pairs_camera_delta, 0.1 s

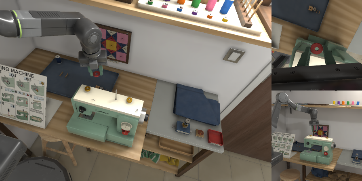R -183 -83 775, -7 53 84, 98 -10 15, 33. Base. Camera 892, 12 -63 -77

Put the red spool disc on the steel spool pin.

position x=+35 y=+5 z=-58 rotation rx=-1.8 ry=+2.3 rz=+4.3 grip=-3 | base forward=+0 left=+0 turn_left=+0.0
